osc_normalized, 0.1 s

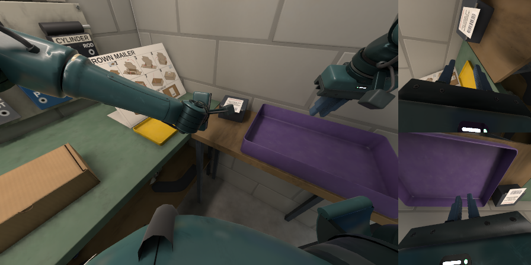R 339 -404 194, 31 -15 -94, 43 90 0, 14. L 521 -139 129, 80 -42 -43, -39 20 -90, 44. Base. Head -13 42. Camera 111 -18 395, 72 -16 -67, -22 -98 0

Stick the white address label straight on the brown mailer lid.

[0.000, 0.000, 0.000, 0.000, 0.000, 0.000, 0.74, 0.000, 0.000, 0.000, 0.000, 0.000, 0.000, 0.20, 0.005, -0.009, -0.057, 0.000, 0.000]
